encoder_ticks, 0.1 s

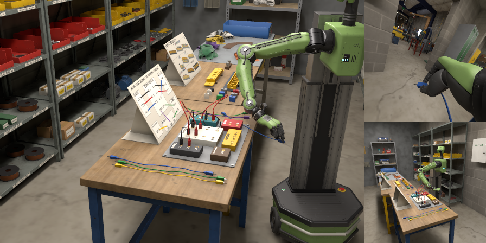R joints -46 74 96 30 65, 343 -359 802, 23 41 -88, 82 42 40, 0, tips 16 37 124, 15 59 126, 7 45 62, -10 43 56. Torso joints 676. Base. Camera 2155 -878 1676, -92 2 -40, 2 100 1
1523,2893,3144,2395,2782,0,16,37,124,15,59,126,7,45,62,-10,43,56,676,0,0,2048

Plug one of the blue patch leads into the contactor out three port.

1542,2895,3222,2256,2699,0,18,60,114,21,35,116,7,45,62,-10,43,56,678,0,0,2048
